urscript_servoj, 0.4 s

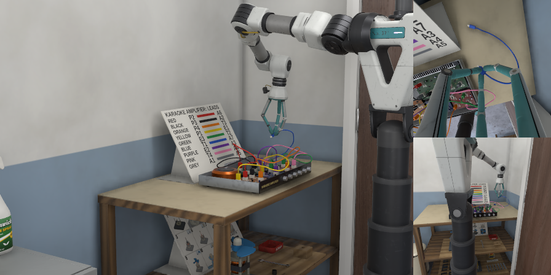R joints 132 72 80 85 -99 -59 54, -209 -721 983, 1 -11 -99, -85 53 -7, 7, tips 0 -7 197, 11 3 199, -11 3 199. Torso joints 496. Base. Camera 1673 1065 1345, -64 -76 -15, -76 64 0
servoj([2.3068, 1.2566, 1.4027, 1.4906, -1.7291, -1.0291, 0.9477])
rq_move(244)
set_thumb([0.000, -0.007, 0.197])
set_index([0.011, 0.003, 0.199])
set_middle([-0.011, 0.003, 0.199])
set_torso([0.496])
set_base([0.000, 0.000, 0.0000])

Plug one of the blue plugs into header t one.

servoj([2.3883, 1.1574, 1.4533, 1.6920, -1.4758, -0.9128, 1.2123])
rq_move(255)
set_thumb([0.000, -0.004, 0.196])
set_index([-0.003, -0.001, 0.194])
set_middle([0.003, -0.001, 0.194])
